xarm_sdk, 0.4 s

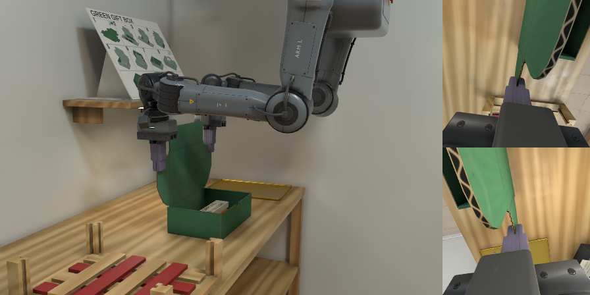R 445 -154 998, -1 7 -100, 100 1 -1, 2. L 442 173 999, -1 -7 -100, -100 0 1, 2. Base. Camera -170 1205 1241, 38 -91 -16, -92 -39 1
right.set_servo_cartesian([444.6, -153.7, 998.1, -179.3, -4.1, 90.5])
right.set_gripper_position(16)
left.set_servo_cartesian([442.4, 172.7, 999.3, 179.5, -3.9, -90.1])
left.set_gripper_position(16)
base.move(0.0, 0.0, 0.0)

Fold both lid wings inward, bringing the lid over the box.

right.set_servo_cartesian([425.1, -151.3, 997.8, -182.6, -5.1, 74.9])
right.set_gripper_position(3)
left.set_servo_cartesian([422.3, 169.9, 997.9, 182.5, -4.7, -74.8])
left.set_gripper_position(4)
base.move(-0.1, 0.1, 0.0)
